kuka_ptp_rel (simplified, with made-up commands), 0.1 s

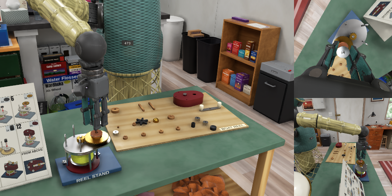R joints 114 16 52 68 -56 -73 80, 930 -79 171, 1 0 -100, -67 -75 0, 35. Torso joints 551. Camera 1755 49 631, -91 3 -42, 3 100 2

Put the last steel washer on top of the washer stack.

PTP_REL {A1 -0.11, A2 -0.02, A3 -0.11, A4 0.04, A5 -0.01, A6 0.20, A7 0.01}
GRIP(30.8)
